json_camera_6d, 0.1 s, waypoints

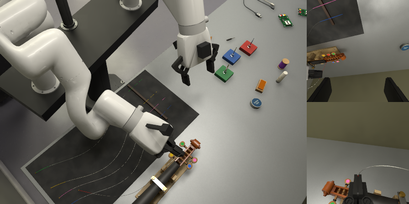R 70 149 768, 81 57 12, -48 76 -43, 0. L 144 -87 801, 22 79 58, 85 -44 28, 89. Camera 890, 5 -47 -88
{"right": {"position": [0.070, 0.149, 0.768], "rotation": [0.338, -0.297, -0.893, -0.478, 0.763, -0.434], "gripper": 0.000}, "left": {"position": [0.144, -0.087, 0.801], "rotation": [-0.479, -0.428, 0.767, 0.851, -0.442, 0.285], "gripper": 0.089}}

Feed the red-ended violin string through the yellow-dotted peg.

{"right": {"position": [0.071, 0.152, 0.771], "rotation": [0.330, -0.301, -0.895, -0.479, 0.763, -0.434], "gripper": 0.000}, "left": {"position": [0.144, -0.087, 0.801], "rotation": [-0.479, -0.428, 0.766, 0.850, -0.442, 0.285], "gripper": 0.089}}
